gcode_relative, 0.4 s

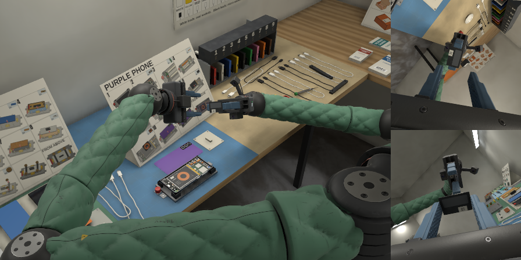R 678 23 217, -9 91 42, 86 28 -43, 50. L 674 116 271, 6 -86 -50, 53 -40 75, 44. Base. Camera -90 753 994, 59 -49 -64, -64 -77 0

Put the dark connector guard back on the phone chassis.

T1 G91 G1 X0.8 Y2.5 Z3.0 A3.3 B1.5 C-0.9 S47.5
T2 G91 G1 X3.5 Y-42.5 Z-23.5 A-0.2 B0.1 C-0.1 S43.8
